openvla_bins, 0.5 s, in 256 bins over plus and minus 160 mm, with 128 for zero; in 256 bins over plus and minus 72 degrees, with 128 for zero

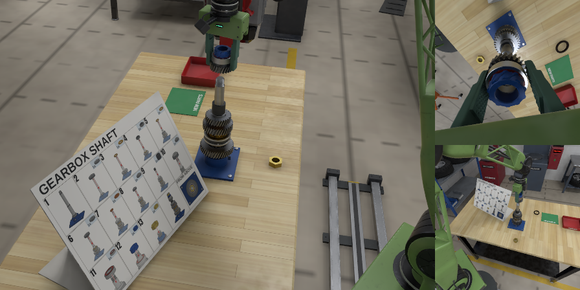R 10 -200 1249, -4 80 60, -91 -28 31, 54. Base. Camera 1772, 4 -80 -60

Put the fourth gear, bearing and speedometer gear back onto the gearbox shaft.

126 137 131 128 128 128 108 128 128 128
